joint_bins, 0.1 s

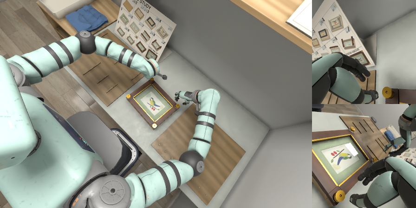R joints 56 39 -38 66 124 -98 -41, 539 -172 131, 0 1 -100, -11 99 1, 28, tips 13 19 104, 20 59 105, 5 60 105. L joints 78 26 -77 79 79 -111 143, 562 62 131, 0 0 -100, -82 -58 0, 28, tips 13 -19 105, 20 -60 105, 5 -60 105. Torso joints 300. Base. Camera 183 -228 871, 31 18 -93, 68 -73 8

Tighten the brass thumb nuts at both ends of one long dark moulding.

125 125 128 123 124 131 122 87 128 128 128 128 128 128 128 128 128 124 125 126 124 122 133 126 89 128 128 128 128 128 128 128 128 128 128 128 128 128
